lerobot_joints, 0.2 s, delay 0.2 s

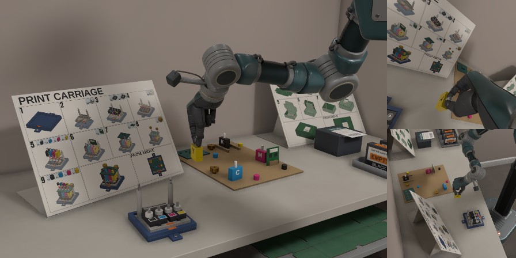R joints 21 36 -48 115 2 -103 91, 462 -175 157, 1 -1 -100, 70 -71 1, 0, tips 15 37 124, 16 55 126, 6 44 67, -10 38 59, -21 39 53. Torso joints 911. Base. Camera 53 692 445, 42 -87 -26, -90 -44 1
{"j1.pos": 21.2, "j2.pos": 36.3, "j3.pos": -47.6, "j4.pos": 115.1, "j5.pos": 2.0, "j6.pos": -103.1, "j7.pos": 90.9, "grip.pos": 0, "thumb_x.pos": 15.0, "thumb_y.pos": 37.4, "thumb_z.pos": 124.3, "index_x.pos": 16.2, "index_y.pos": 55.3, "index_z.pos": 125.6, "middle_x.pos": 6.1, "middle_y.pos": 43.8, "middle_z.pos": 66.9, "ring_x.pos": -9.6, "ring_y.pos": 37.9, "ring_z.pos": 58.6, "little_x.pos": -21.4, "little_y.pos": 39.3, "little_z.pos": 52.5, "t1.pos": 910.7, "forward.pos": 0.0, "left.pos": 0.0, "turn_left.pos": 0.0}

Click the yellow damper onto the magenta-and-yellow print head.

{"j1.pos": 24.8, "j2.pos": 25.9, "j3.pos": -56.8, "j4.pos": 114.7, "j5.pos": -2.8, "j6.pos": -107.5, "j7.pos": 89.2, "grip.pos": 0, "thumb_x.pos": 16.9, "thumb_y.pos": 48.6, "thumb_z.pos": 121.0, "index_x.pos": 18.1, "index_y.pos": 43.8, "index_z.pos": 121.3, "middle_x.pos": 6.0, "middle_y.pos": 43.7, "middle_z.pos": 66.6, "ring_x.pos": -9.8, "ring_y.pos": 37.8, "ring_z.pos": 59.4, "little_x.pos": -21.2, "little_y.pos": 39.4, "little_z.pos": 52.4, "t1.pos": 910.5, "forward.pos": -0.1, "left.pos": -0.1, "turn_left.pos": 0.0}
